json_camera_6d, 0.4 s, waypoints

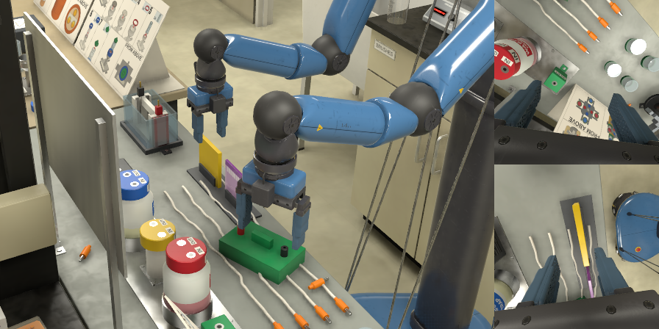R -87 -73 1826, -4 83 55, 87 -25 43, 50. L 41 111 1327, -3 84 55, 86 30 -41, 94. Base. Camera 1085, 3 -84 -55
{"right": {"position": [-0.087, -0.073, 1.826], "rotation": [-0.498, -0.496, 0.711, 0.866, -0.250, 0.433], "gripper": 0.050}, "left": {"position": [0.041, 0.111, 1.327], "rotation": [0.509, -0.459, 0.728, 0.860, 0.298, -0.413], "gripper": 0.094}, "base": [0.000, 0.000, 0.000]}

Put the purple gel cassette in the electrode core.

{"right": {"position": [-0.021, -0.012, 1.756], "rotation": [-0.499, -0.486, 0.718, 0.866, -0.249, 0.433], "gripper": 0.050}, "left": {"position": [0.041, 0.110, 1.327], "rotation": [0.509, -0.459, 0.728, 0.860, 0.299, -0.413], "gripper": 0.094}, "base": [0.000, 0.000, 0.000]}
